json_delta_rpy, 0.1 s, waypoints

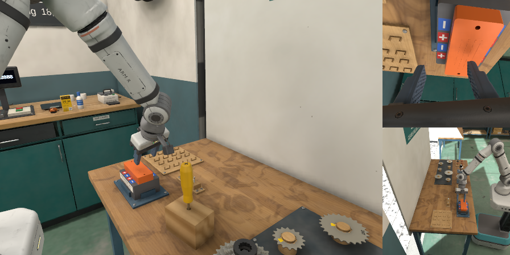R 471 286 117, -9 54 -83, -94 -32 -11, 56. Camera 319 -433 446, 39 87 -31, 91 -42 -3

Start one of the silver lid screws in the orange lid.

{"arm": {"position": {"x": 57.1, "y": -12.9, "z": -4.4}, "rotation": {"roll": -16.1, "pitch": -13.3, "yaw": 33.6}, "grip": 0.18}}
